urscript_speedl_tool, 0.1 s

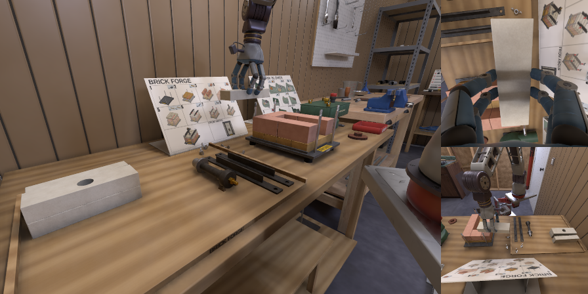R 92 54 762, -10 99 -3, -59 -4 81, 50, tips 18 -34 146, 18 33 146, -18 32 146, -18 -34 146. Base. Camera 1096, 0 34 94, 100 1 0

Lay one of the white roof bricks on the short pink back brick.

speedl(in_tool([-0.230, -0.023, -0.023, -0.07, 0.08, -0.15]), a=5)
rq_move(183)
set_thumb([0.000, 0.000, 0.000])
set_index([0.000, 0.000, 0.000])
set_middle([0.000, 0.000, 0.000])
set_ring([0.000, 0.000, 0.000])
set_base([0.000, 0.000, 0.00])
